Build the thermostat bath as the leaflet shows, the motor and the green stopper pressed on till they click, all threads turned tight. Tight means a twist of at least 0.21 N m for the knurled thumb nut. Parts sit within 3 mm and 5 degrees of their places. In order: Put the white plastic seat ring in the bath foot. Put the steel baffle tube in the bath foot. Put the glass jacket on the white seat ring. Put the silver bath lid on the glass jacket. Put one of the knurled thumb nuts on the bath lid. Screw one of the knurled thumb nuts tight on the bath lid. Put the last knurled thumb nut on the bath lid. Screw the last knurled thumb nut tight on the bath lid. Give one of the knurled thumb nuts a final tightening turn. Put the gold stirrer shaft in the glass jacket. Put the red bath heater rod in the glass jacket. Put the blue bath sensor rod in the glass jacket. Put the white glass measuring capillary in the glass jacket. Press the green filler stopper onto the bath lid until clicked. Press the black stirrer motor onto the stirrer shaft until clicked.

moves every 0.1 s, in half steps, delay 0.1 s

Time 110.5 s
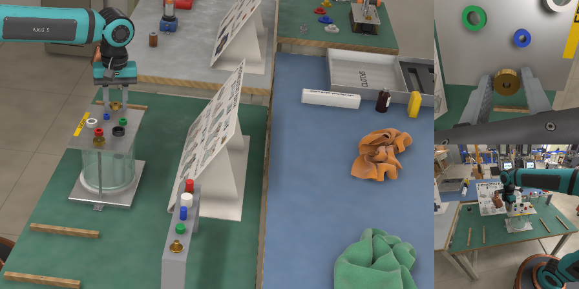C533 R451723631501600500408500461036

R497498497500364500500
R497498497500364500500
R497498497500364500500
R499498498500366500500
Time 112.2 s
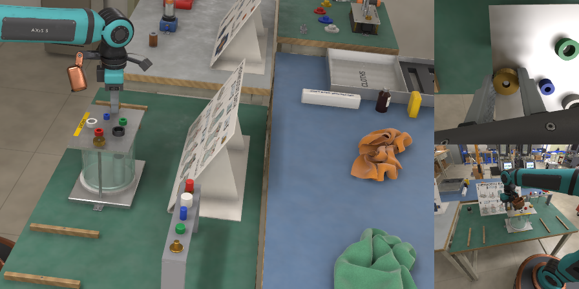C533 R451723631500600501503500400028

R500498500500636500500
R502498499500638500500
R501498497500638500500
R501498497500638500500
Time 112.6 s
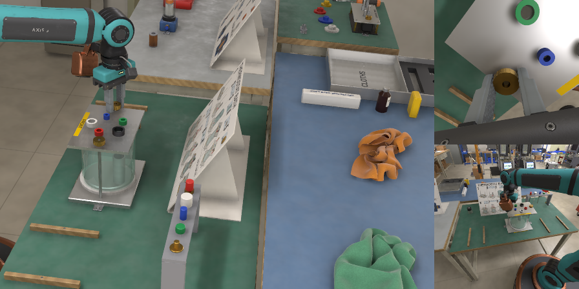C533 R451723631500600500429500429028

R501498497500636500500
R501498497500636500500
R501498497500638500500
R501498497500638500500
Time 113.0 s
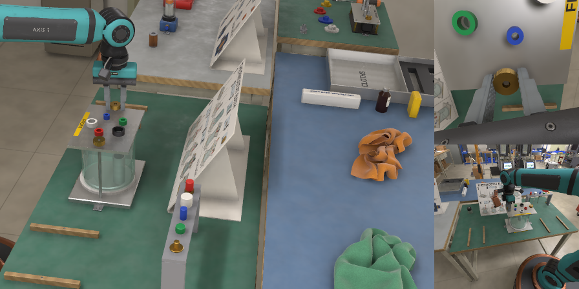C533 R451723631500600500400500504028

R501498497500638500500
R500498496500636500500
R500498496500636500500
R500498496500636500500
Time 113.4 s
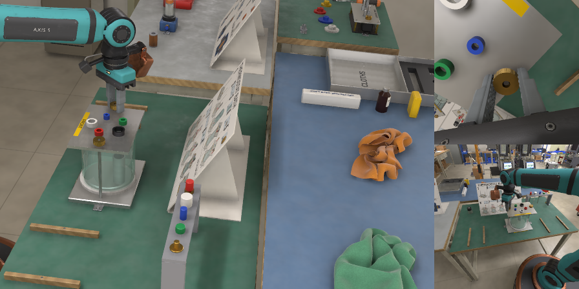C533 R452723631500600500437500577028

R498498496500638500500
R498498496500638500500
R498498496500638500500
R498498496500636500500
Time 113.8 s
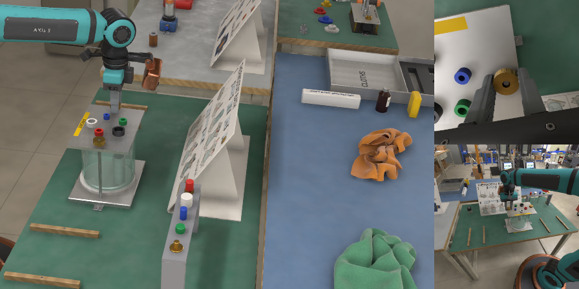C533 R452723630500600500515500599028

R498498496500636500500
R498498496500634500500
R499498498500634500500
R497498499500636500500
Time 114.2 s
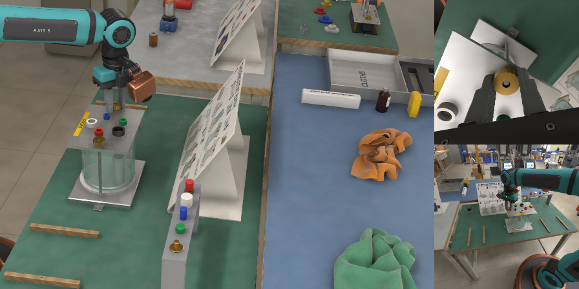C533 R451723630500600500583500555028

R497498499500636500500
R497498499500636500500
R497498499500636500500
R499498498500628500500
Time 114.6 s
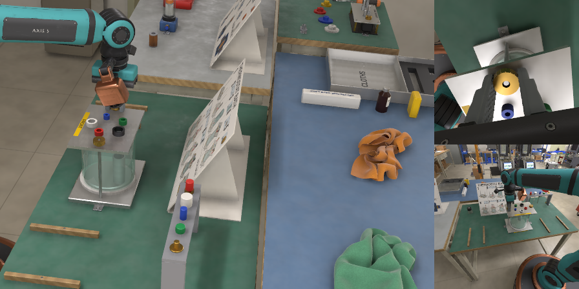C533 R451723630500600500597500475028

R499498498500588500500
R499498498500544500500
hold
hold
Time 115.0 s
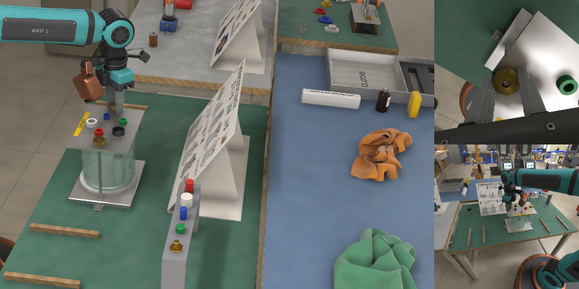C533 R451723630500600501566500425028

hold
R499498498500500500510
R499498498500500500508
hold
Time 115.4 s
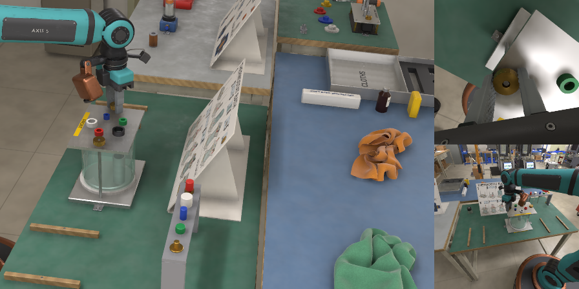C533 R451723630500600501565500424036

hold
R499498498500492500500
R499498498500452500500
R500498500500408500500
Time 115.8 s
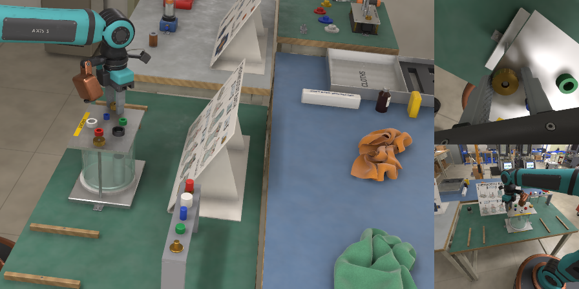C533 R451723630500600501566501425036

R500498500500378500500
R500498500501368497500
R499498498501366497500
R499498498502364499500
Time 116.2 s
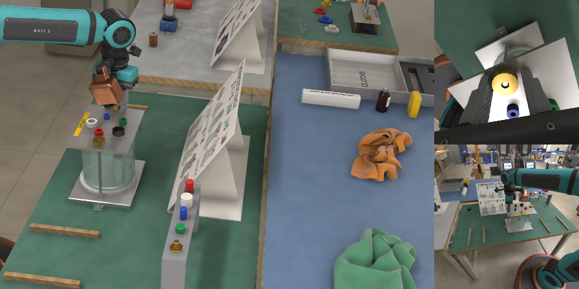C533 R451723630500600501599500489036

R499498498500364500500
R500498500500364500500
R498498501499364498500
R498498501502364499500
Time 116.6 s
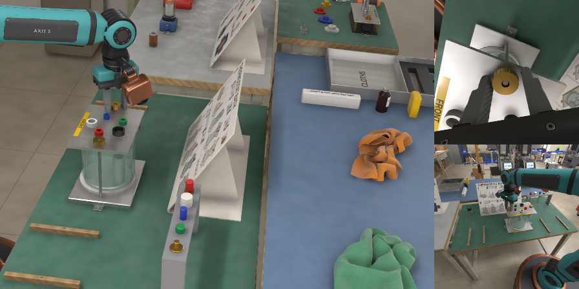C533 R452723630499600500581501559036

R498498501502364499500
R498498501502364499500
R498498501500364500500
R498498501500366500500
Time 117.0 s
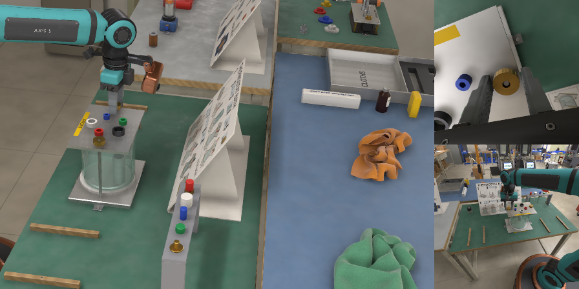C533 R452723630499600500511500599036

R498498501500366500500
R497496499502366499500
R497496499502364499500
R497498499500364500500
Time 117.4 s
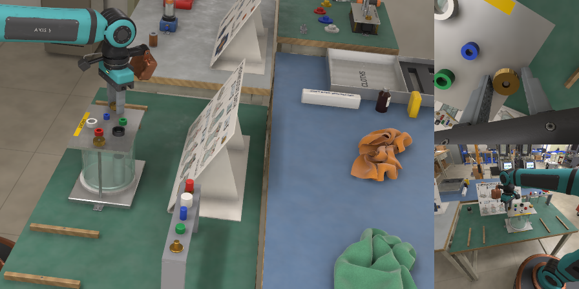C533 R452723631500600499434500575036

R497498499500364500500
R497498499500364500500
R497498499501364502500
R497498499500364500500
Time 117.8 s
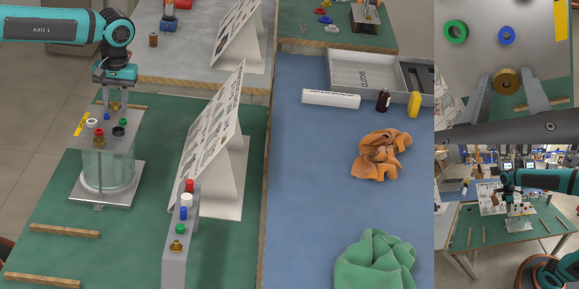C533 R451723631501600499400501501036

R497498499500366500500
R497498497500366500500
R497498497500364500500
R498500496498364501500
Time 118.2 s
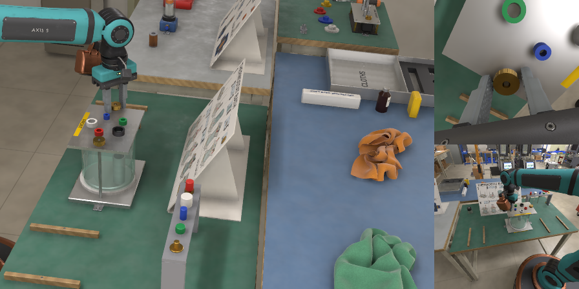C533 R451723631501600500432501427036

R499498498498366501500
R499498498498374501500
R499498498500410500500
hold
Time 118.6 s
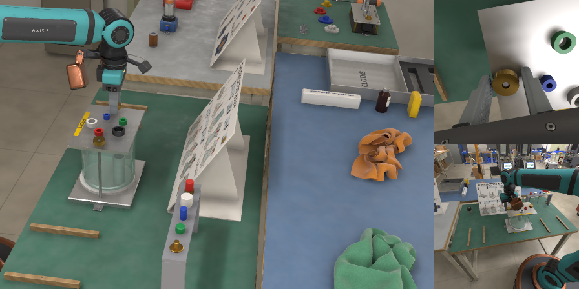C533 R451723630500600500516500401036

R497498499500486500500
R497498499500498500481
hold
hold
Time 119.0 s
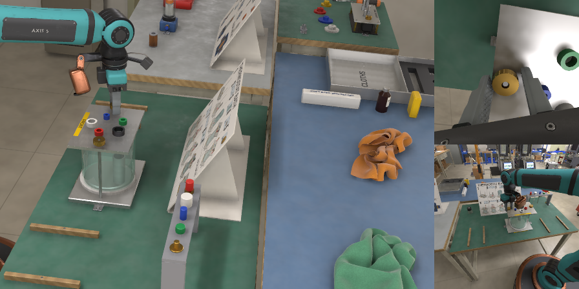C533 R451723630500600500528500404029

hold
R499498498500506500500
R499498498500542500500
R499498498500588500500
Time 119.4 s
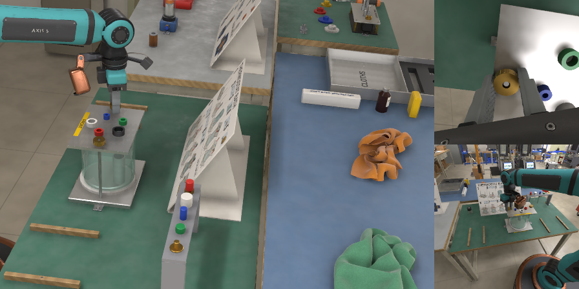C533 R451723630500600500525500403028

R499498498500620500500
R499498498500634500500
R500498500500636500500
R500498500500638500500
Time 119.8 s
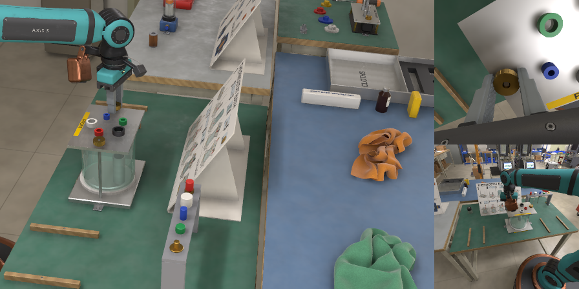C533 R451723631500600500448500415028

R500498500500638500500
R500498500500636500500
R500498500500636500500
R499498498500636500500
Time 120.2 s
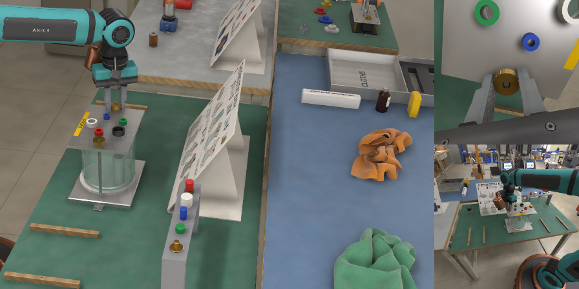C533 R451723631500600500402500482028

R501498497500636500500
R501498497500636500500
R501498497500636500500
R501498497500636500500
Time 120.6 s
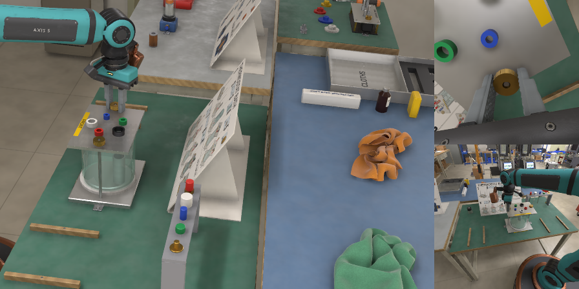C533 R451723631500600500415500552028

R501498497500634500500
R501498497500634500500
R501498497500636500500
R501498497500636500500
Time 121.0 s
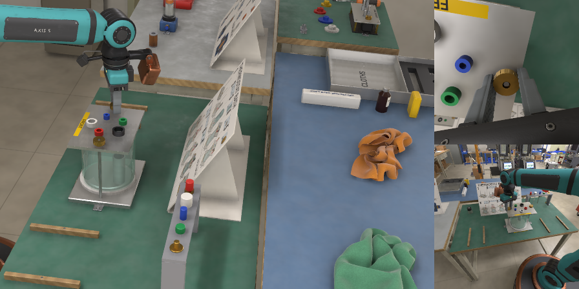C533 R451723631499600500481500598028

R501498497500636500500
R498498496500636500500
R498498496499636498500
R498498496497634499500
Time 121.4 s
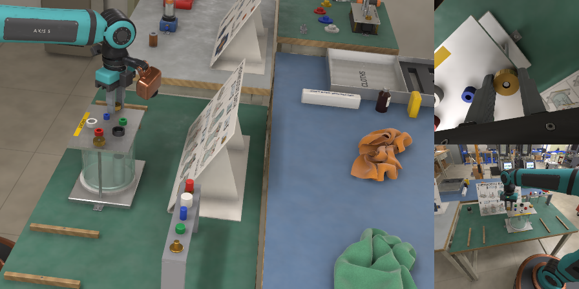C533 R451723630499600501569500573028

R498498496498634501500
R498498496498636501500
R498498496498636501500
R498498496498636501500
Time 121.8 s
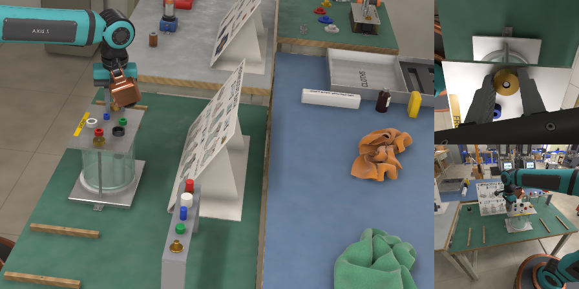C533 R451723630500600501600500498028

R499498498498634501500
R499498498500630500500
R499498498500594500500
R499498498500550500500
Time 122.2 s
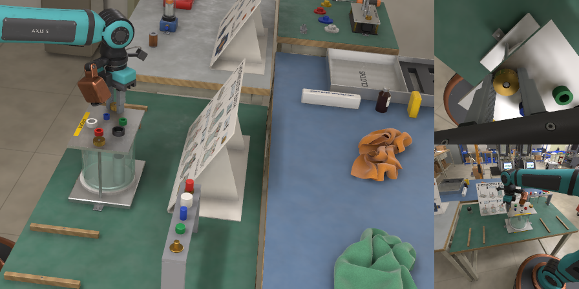C533 R451723630500600500575500434028

hold
hold
hold
R499498498500498500510
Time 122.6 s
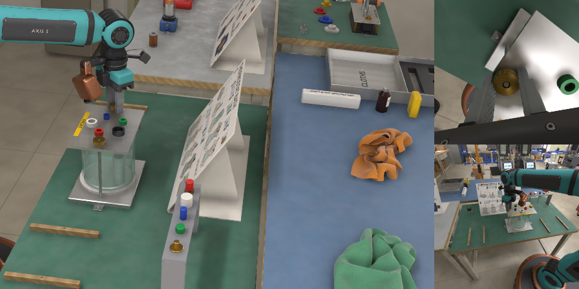C533 R451723630500600500566500424028

R499498498500498500508
hold
hold
R497498499500494500500
R497498499500458500500
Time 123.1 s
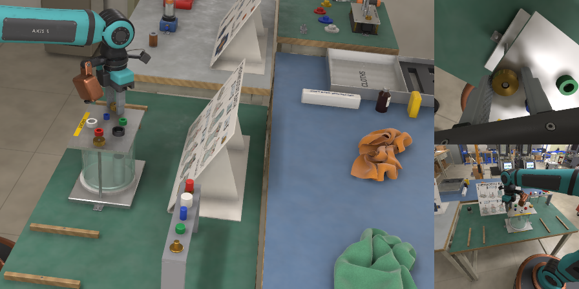C533 R451723630500600500566500425036

R499498498500414500500
R499498498500380500500
R499498498500368500500
R499498498500364500500
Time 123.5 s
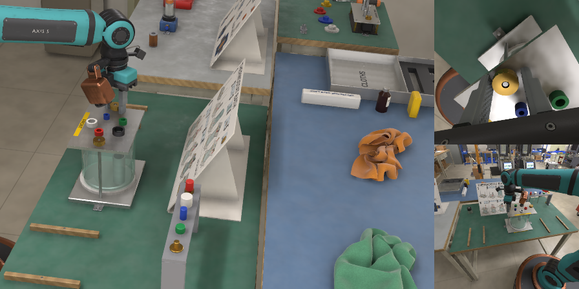C533 R451723630500600500595500468036

R500498500500364500500
R500498500500364500500
R500498500502364499500
R500498500502364499500
